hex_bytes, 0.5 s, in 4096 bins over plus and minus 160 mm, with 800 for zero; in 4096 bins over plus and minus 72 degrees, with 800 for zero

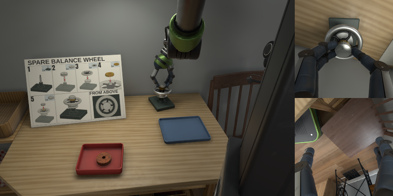R 493 521 771, 0 100 0, 37 0 93, 126, tips 0 -75 146, 12 74 147, -12 74 147. L 83 516 964, 0 100 0, -95 0 -32, 30, tips 0 24 145, 12 -23 147, -12 -23 147. Base. Camera 640, 1 53 85, 100 -2 0

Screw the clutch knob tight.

7FE7FA7FC8008008000008008008008008008008008008007ED7FB7FA7FC805E37E628007747B48008807CC80086B7CC800800800
